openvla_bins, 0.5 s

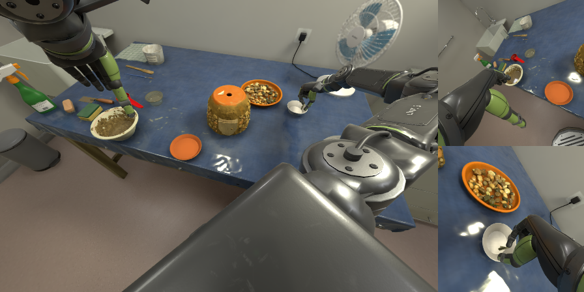R 416 -215 760, 2 56 83, -37 -76 53, 13, tips 21 10 124, 20 36 109, 5 41 64, -10 37 59, -22 38 54. L -211 -106 323, 0 57 82, 61 65 -45, 96, tips 15 12 123, 21 -106 124, 4 -106 125, -13 -107 122, -28 -104 102. Camera 1354, 0 -57 -82

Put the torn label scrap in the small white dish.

120 130 136 128 128 128 33 128 128 128 128 126 123 128 128 128 128 128 128 128 128 128 128 128 128 128 128 128 255 128 128 128 128 128 128 128 128 128 128 128 128 128 128 128
